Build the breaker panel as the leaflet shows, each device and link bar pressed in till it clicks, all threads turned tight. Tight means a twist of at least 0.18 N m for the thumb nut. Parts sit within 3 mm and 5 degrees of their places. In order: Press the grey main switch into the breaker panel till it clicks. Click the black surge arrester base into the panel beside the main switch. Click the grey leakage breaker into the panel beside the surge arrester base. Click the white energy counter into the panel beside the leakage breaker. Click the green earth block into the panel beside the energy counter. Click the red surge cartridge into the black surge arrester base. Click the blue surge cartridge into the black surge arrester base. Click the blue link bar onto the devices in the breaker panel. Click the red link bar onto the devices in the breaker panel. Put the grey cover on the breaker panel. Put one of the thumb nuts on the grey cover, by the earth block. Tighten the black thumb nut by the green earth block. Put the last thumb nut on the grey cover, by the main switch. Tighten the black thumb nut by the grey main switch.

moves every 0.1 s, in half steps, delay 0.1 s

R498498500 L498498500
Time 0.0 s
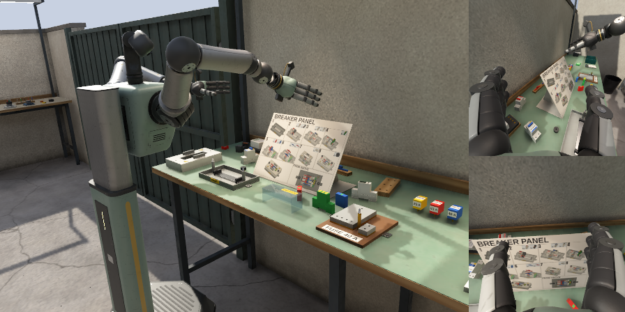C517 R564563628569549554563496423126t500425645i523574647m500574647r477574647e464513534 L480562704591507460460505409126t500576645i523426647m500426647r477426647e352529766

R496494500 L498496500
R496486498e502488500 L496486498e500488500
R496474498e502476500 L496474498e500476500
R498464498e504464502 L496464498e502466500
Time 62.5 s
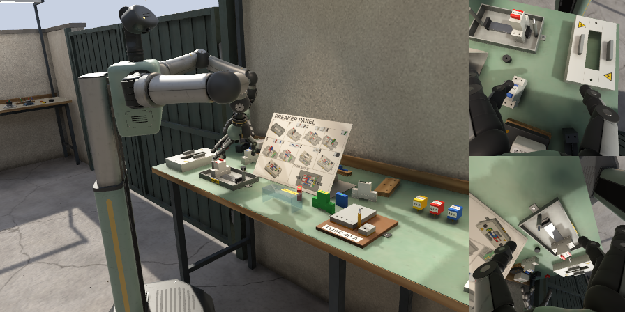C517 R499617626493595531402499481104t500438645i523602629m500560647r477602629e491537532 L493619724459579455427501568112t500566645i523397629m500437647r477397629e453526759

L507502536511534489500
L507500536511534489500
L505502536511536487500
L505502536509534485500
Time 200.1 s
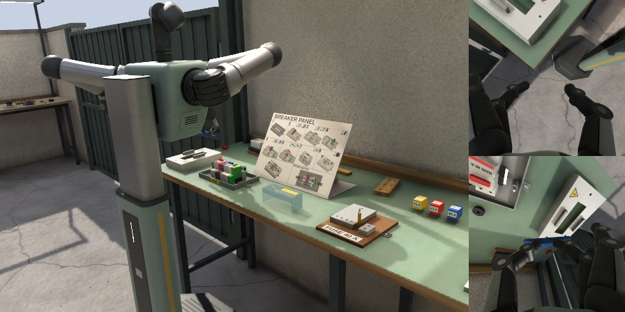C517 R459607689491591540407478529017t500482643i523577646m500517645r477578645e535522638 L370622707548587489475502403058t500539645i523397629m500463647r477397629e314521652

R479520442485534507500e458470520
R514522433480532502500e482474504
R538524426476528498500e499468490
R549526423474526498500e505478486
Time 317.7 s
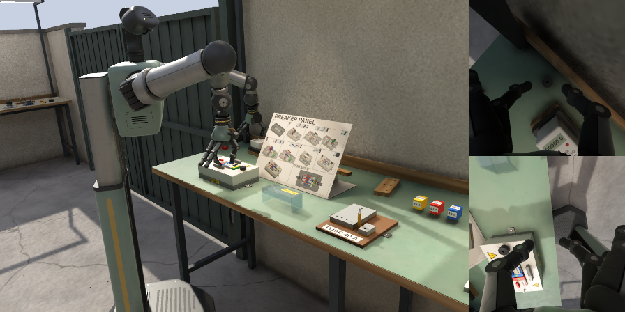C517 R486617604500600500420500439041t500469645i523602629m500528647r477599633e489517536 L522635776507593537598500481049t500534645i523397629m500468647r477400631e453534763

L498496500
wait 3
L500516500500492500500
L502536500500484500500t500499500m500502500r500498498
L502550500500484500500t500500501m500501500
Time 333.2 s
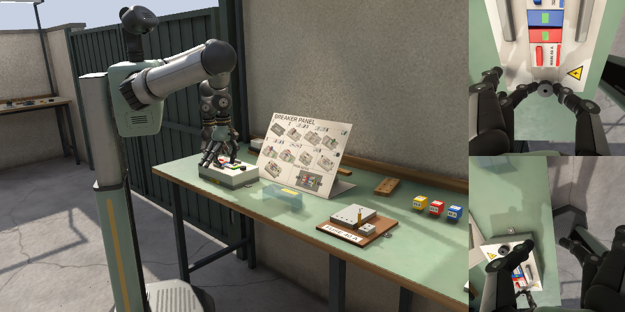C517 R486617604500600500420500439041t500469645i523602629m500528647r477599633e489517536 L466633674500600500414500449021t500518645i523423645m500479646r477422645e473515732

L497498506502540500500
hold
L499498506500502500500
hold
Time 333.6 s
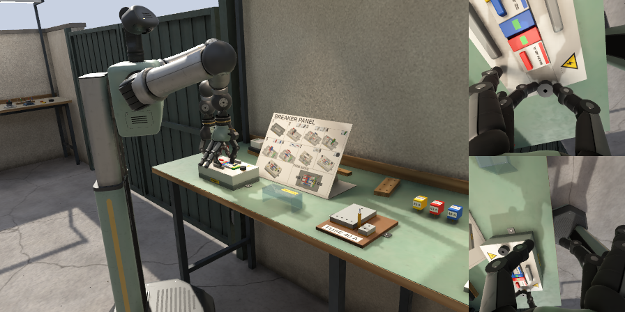C517 R486617604500600500420500439041t500469645i523602629m500528647r477599633e489517536 L466633674500600500403500475021t500518645i523423645m500479646r477422645e473515731

hold
L499498506500496500500t500491497m500513496
L499498506500492500500t500497499m500504499
L499496506502490500500t500501500m500499500e499492494
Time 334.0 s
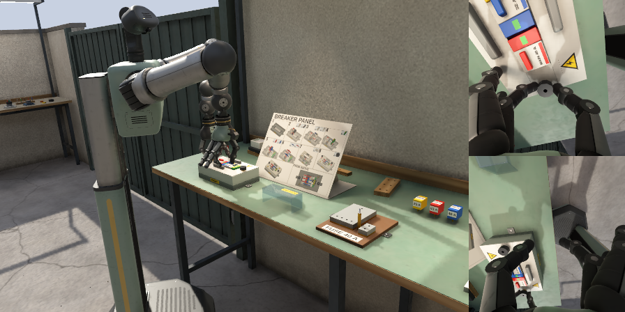C517 R486617604500600500420500439041t500469645i523602629m500528647r477599633e489517536 L466633674500600499403500474021t500518645i523423645m500479646r477422645e473515732

L498496504502484500500
L498498504500450498500
L496498504500412498500t500500499m500499500
L498498502498396500500t500502500m500497500e499508506
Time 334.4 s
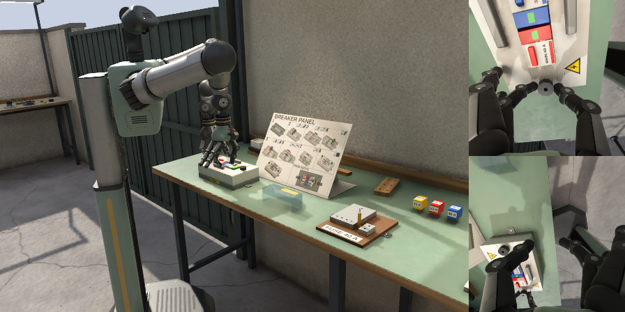C517 R486617604500600500420500439041t500469645i523602629m500528647r477599633e489517536 L466633674500600500414500449025t500520645i523423645m500477646r477422645e473514732

L498500500498394500500t500508500i500492496m500494500r500492496
L498500500500394500500t500510500i500486492r500486492
L498498500500390500500t500507500i500486492m500497500r500486492
L498498500498392498500t500503500i500487492m500501500r500487491e499506506
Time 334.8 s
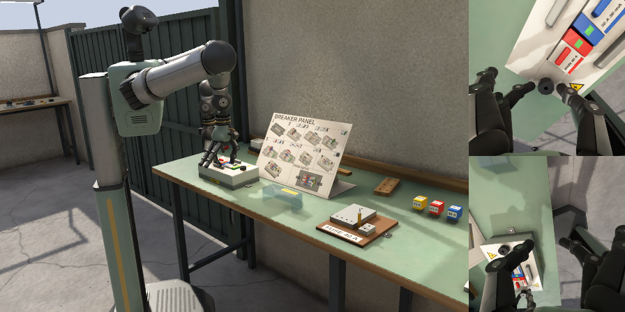C517 R486617604500600500420500439041t500469645i523602629m500528647r477599633e489517536 L466633675500600500477500403037t500527645i523414641m500472647r477414641e473517733

L496500500498392498500i500490493r500488492
L498500500500392500500i500491494r500490493
L498498500498392500500i500493494r500493494e499510506
L498498502498394500500i500495496
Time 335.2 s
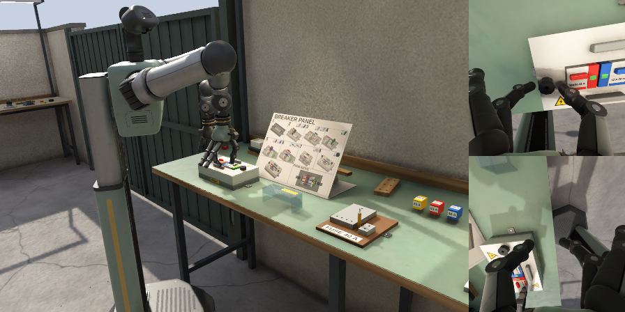C517 R486617604500600500420500439041t500469645i523602629m500528647r477599633e489517536 L466633674500600500554500416037t500529645i523401632m500473646r477399631e473519734

L498498502500392500500r500498498
L498500500500390500500i500496496r500498498e502508500
L498500498498390500500i500496496
L498498500498392498500r500496496
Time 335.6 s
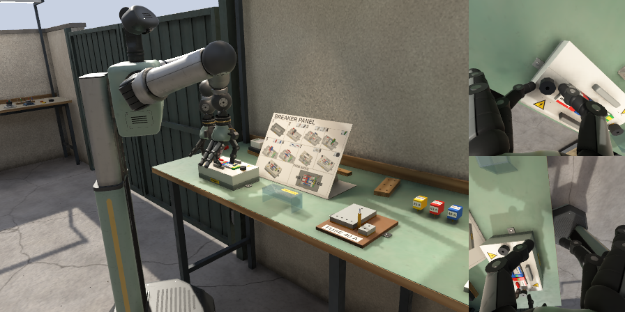C517 R486617604500600500420500439041t500469645i523602629m500528647r477599633e489517536 L466633675500600500598500481037t500529645i523400632m500474646r477401632e473520735

L498498502500392500500i500497498r500496496e500508502
L498498500500394500500r500496496
L498500500498392500500t500498500m500501500
L498500500498392500500t500495500m500505500e498508504
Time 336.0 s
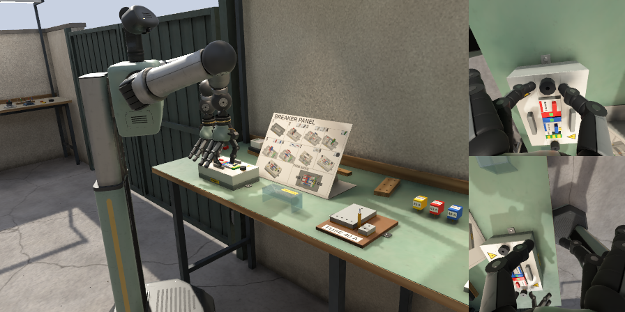C517 R486617604500600500420500439041t500469645i523602629m500528647r477599633e489517536 L466633674500600500581500558037t500529645i523399630m500474646r477401632e473522736

L498498500500402500500t500495500
L498498500500440500500t500495500m500505500
L496500500500482500500t500495500m500505500
L498498500500502498500t500495500m500505500
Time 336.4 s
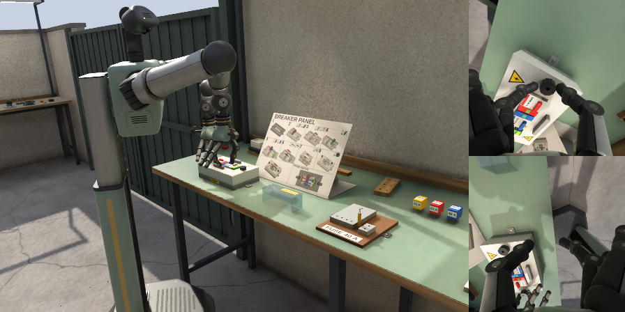C517 R486617604500600500420500439041t500469645i523602629m500528647r477599633e489517536 L466633675500600500537500593028t500524645i523398629m500479646r477401633e473523737

L496498500500514500500t500500499m500505500
L496498500500548500500t500499500m500501500
L498500500500586500500t500494498i500501501m500507498r500497497e498492500
L498500500502604500500t500489497i500506505m500513495r500500499
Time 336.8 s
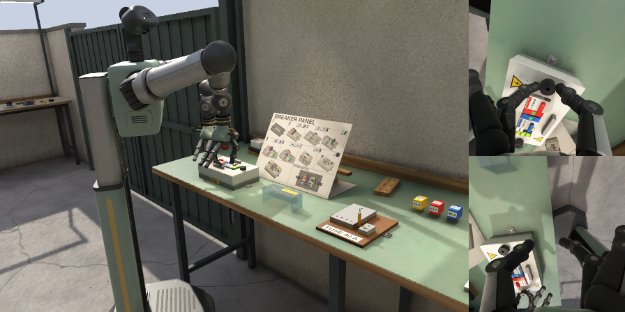C517 R486617604500600500420500439041t500469645i523602629m500528647r477599633e489517536 L466633675500600500552500585024t500523645i523398629m500481647r477401633e473523737

L498498500502610500500t500486496m500518493r500503503
L498498498500608500500i500506505m500517493r500505504
L498498498500608500500t500487495i500506505m500517493r500505503e499490494
L498498498502606500500i500506505r500505503
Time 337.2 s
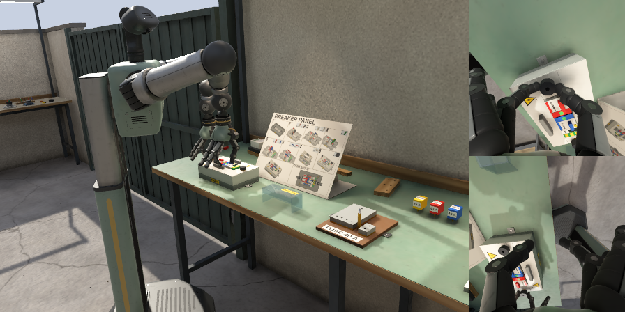C517 R486617604500600500420500439041t500469645i523602629m500528647r477599633e489517536 L466633675500600500599500512021t500521645i523403634m500482646r477406636e473522737

L498498498502608500500i500507505r500504503
L498498498500610500500r500507504e498492496
L496498498500606500500
L496498496500608500500t500488496i500504502m500518493r500503502
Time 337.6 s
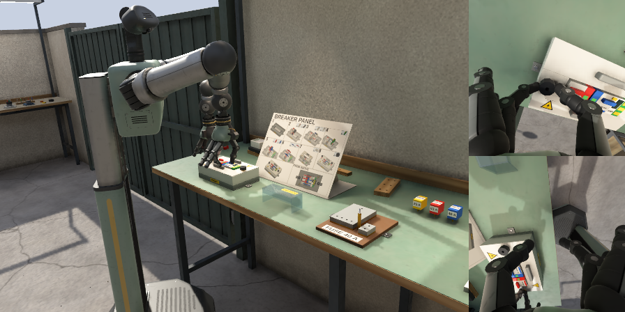C517 R486617604500600500420500439041t500469645i523602629m500528647r477599633e489517536 L466633675500600500584500445021t500521645i523410639m500482646r477411640e473520735

L496498496500610500500i500504502r500503502e499490494
L496498498500610500500i500504502r500503502
L496498498502608500500i500505503r500501501
L496498496502608500500
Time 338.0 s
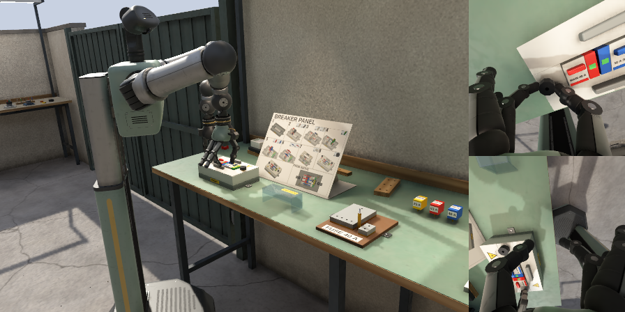C517 R486617604500600500420500439041t500469645i523602629m500528647r477599633e489517536 L466633675500600500508500400021t500521645i523415642m500482646r477417643e473518734

L496498498500608500500e499488490
L496498498500610500500r500496497
L496498498500610500500
L496498498502608500500
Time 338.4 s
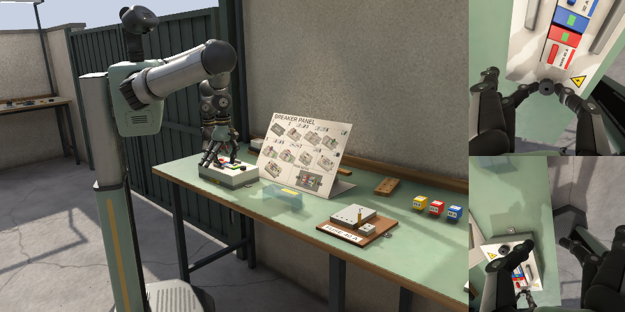C517 R486617604500600500420500439041t500469645i523602629m500528647r477599633e489517536 L466633675500600500433500426021t500520645i523418644m500481647r477415642e473515732

L496498500502600500500
L496498500500564500500e498492496
hold
hold
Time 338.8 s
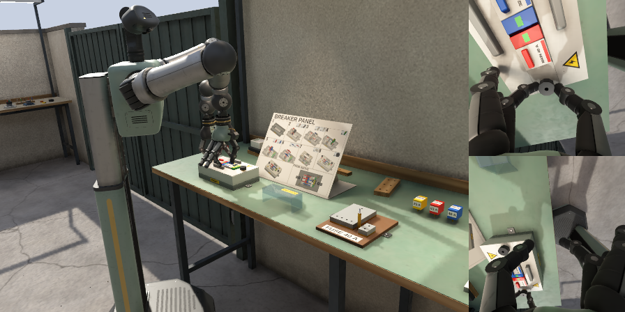C517 R486617604500600500420500439041t500469645i523602629m500528647r477599633e489517536 L466633675501600500403500474021t500520645i523419644m500481647r477416643e473514731

L496498500500500500500
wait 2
L496498500500496500500t500495499m500510497r500497498
L496498500500494500500t500499500m500501500r500499500
L496498500500492500500t500501500m500499500
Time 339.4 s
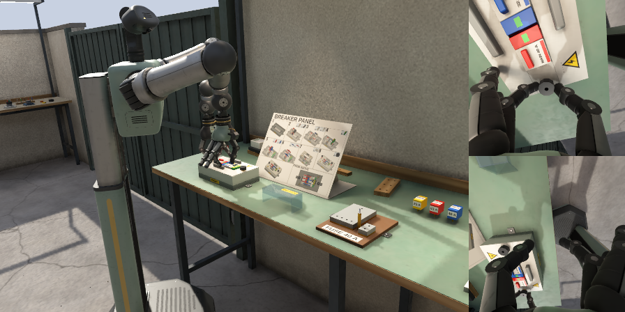C517 R486617604500600500420500439041t500469645i523602629m500528647r477599633e489517536 L466633675501600500403500474022t500520645i523419644m500481647r477416643e473514731

L498500500500486500500
L498500500500452500500t500501500m500500499
L498500500498414500500t500502500i500499499m500500499
L498500500498398500500t500506500i500495497m500496500r500496497
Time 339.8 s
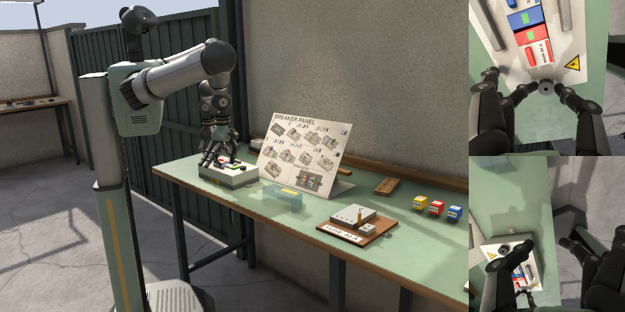C517 R486617604500600500420500439041t500469645i523602629m500528647r477599633e489517536 L466633675500600500410500457025t500521645i523419644m500478647r477416643e473514731

L498498502500396500500t500507500i500488493m500494500r500489493e500506504
L498498500500394500500t500505500i500487491m500495500
L498498498498394498500t500503500i500488492m500498500r500489492
L498500500498396498500r500491493e499508506
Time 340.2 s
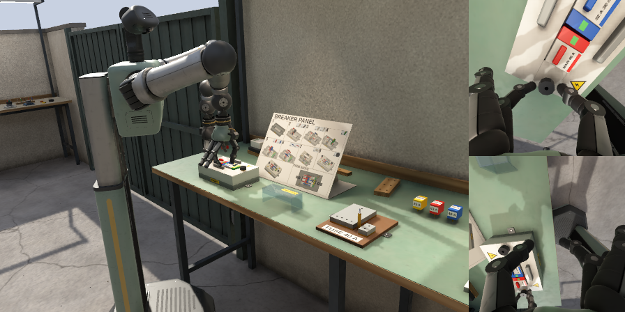C517 R486617604500600500420500439041t500469645i523602629m500528647r477599633e489517536 L466633675500600500466500406036t500527645i523408638m500473647r477408638e473517733

L498500502500396500500i500494495r500492493
L498498500500394500500
L498498500498394500500i500496497
L498500500498394500500i500493494r500496497e499508508
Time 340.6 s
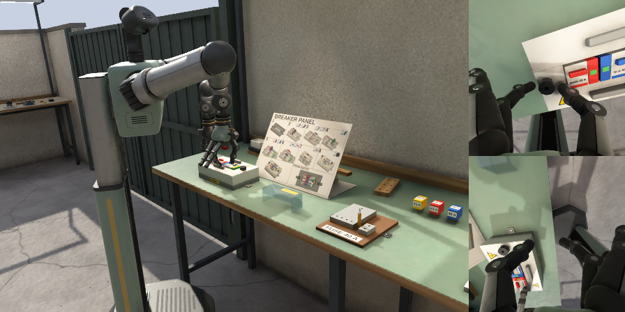C517 R486617604500600500420500439041t500469645i523602629m500528647r477599633e489517536 L466633675500600500542500409037t500528645i523403634m500473647r477400632e473518734

L498500502500394500500i500494494
L498498500500396500500i500497497
L498498500498394498500i500499499r500499499e499508506
L498498500498394498500
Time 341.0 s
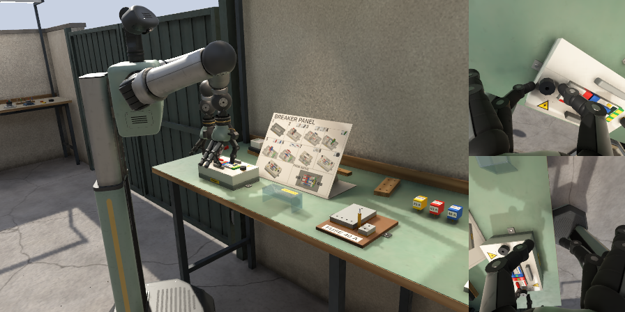C517 R486617604500600500420500439041t500469645i523602629m500528647r477599633e489517536 L466633675500600500594500466037t500528645i523398630m500473647r477397629e473521736

L496498500500394500500
L496500500500396500500e502508500
L498500500498394500500t500498500m500502500
L498498500498394500500t500495500m500506500
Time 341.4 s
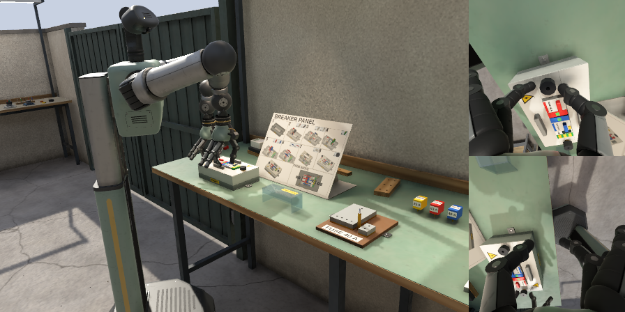C517 R486617604500600500420500439041t500469645i523602629m500528647r477599633e489517536 L466633675500600500591500542037t500528645i523397629m500473647r477397629e473522736

L498498500500402500500e501508506
L498500500500440500500t500495500m500506500
Lt500495500m500506500
L498498500500502500500t500499500m500506500
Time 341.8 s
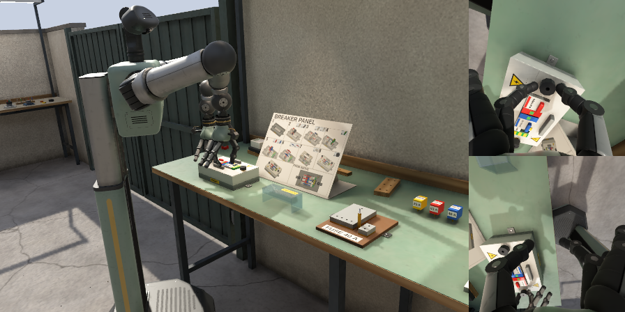C517 R486617604500600500420500439041t500469645i523602629m500528647r477599633e489517536 L466633675500600500546500589027t500524645i523397629m500479647r477397629e473524737

L498498500500514500500m500506500
L496500500500548500500t500496499i500501501m500505498r500501501
L498500500500584500500t500491497i500504504m500511495r500504504e500490496
L498500502502604500500t500486495i500506505m500517492r500506505
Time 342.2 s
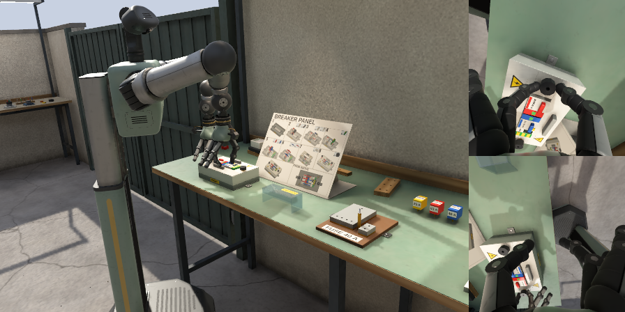C517 R486617604500600500420500439041t500469645i523602629m500528647r477599633e489517536 L466633674500600500559500581024t500523645i523397629m500482647r477397629e473524737

L498498500502608500500i500506505r500506505
L498498500500604500500i500508506m500518493r500506505
L498498500500606500500i500506504r500506505e498490498
L498498500500606500500i500504503r500507505
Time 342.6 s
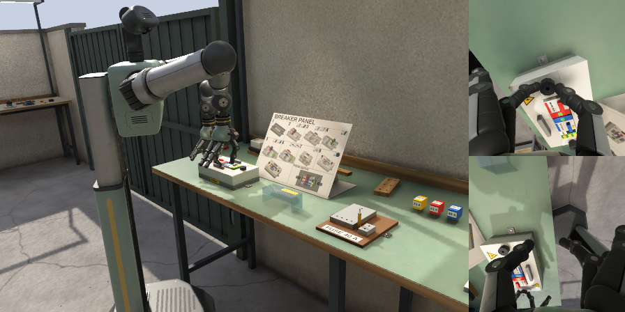C517 R486617604500600500420500439041t500469645i523602629m500528647r477599633e489517536 L466633675500600500599500516021t500521645i523407637m500482646r477403634e473522736

L498498498502606500500
L498498498500608500500e499490494
L498498498500606500500i500499499r500504503
L498498498500604500500r500505503
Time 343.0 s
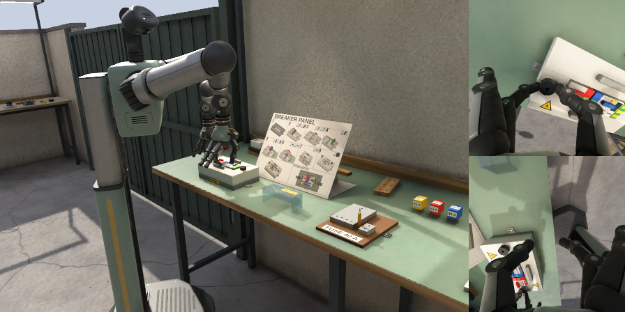C517 R486617604500600500420500439041t500469645i523602629m500528647r477599633e489517536 L466633675500600500581500441021t500521644i523411640m500482646r477410639e473520735

L498498498500604500500e499490494
L498498498500604498500i500502501r500501500
L496498498500606498500i500504502r500501500
L496498498502606500500r500502501
